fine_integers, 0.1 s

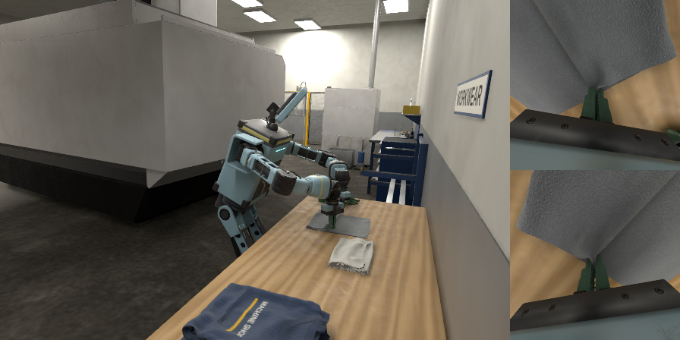R 511 -181 831, 5 1 -100, 63 77 4, 4. L 515 83 835, 6 -1 -100, -70 71 -5, 3. Base. Camera 770 -1796 1449, -39 90 -20, 92 40 2
51121,-18123,83097,10427,29139,450,419,51524,8286,83499,-11703,28562,-444,256,0,0,0

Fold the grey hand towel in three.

50997,-18435,82921,10426,29135,209,0,51470,8715,83363,-11745,28488,-240,0,-7,-12,0
